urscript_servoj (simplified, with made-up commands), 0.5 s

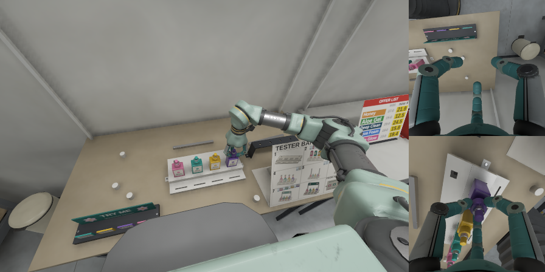R joints 66 45 -78 105 -143 110 30, 472 -235 955, -1 -2 -100, -99 14 1, 24, tips 0 -17 146, 19 11 146, -17 11 146. L joints 122 83 -96 114 -135 148 89, 335 461 1223, -1 0 -100, -42 91 0, 58, tips 0 37 147, 32 -18 146, -33 -18 147. Torso joints 485. Base. Head -12 48. Camera 103 -15 1520, 66 -14 -74, -21 -98 0
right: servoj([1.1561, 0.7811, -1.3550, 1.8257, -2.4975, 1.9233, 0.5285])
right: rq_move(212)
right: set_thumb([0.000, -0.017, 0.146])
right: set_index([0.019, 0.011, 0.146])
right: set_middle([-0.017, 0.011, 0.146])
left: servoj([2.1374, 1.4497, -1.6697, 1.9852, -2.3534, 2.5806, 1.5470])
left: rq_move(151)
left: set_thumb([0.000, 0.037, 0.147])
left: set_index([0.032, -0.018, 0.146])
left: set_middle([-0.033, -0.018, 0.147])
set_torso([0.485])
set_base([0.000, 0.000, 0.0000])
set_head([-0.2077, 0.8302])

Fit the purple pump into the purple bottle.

right: servoj([1.0388, 0.7654, -1.1810, 1.8199, -2.6134, 2.0563, 1.5016])
right: rq_move(238)
right: set_thumb([0.001, -0.007, 0.142])
right: set_index([0.000, 0.004, 0.137])
right: set_middle([-0.002, 0.003, 0.138])
left: servoj([2.1386, 1.4480, -1.6703, 1.9831, -2.3546, 2.5830, 1.5448])
left: set_thumb([0.000, 0.037, 0.146])
left: set_index([0.033, -0.017, 0.147])
left: set_middle([-0.033, -0.018, 0.146])
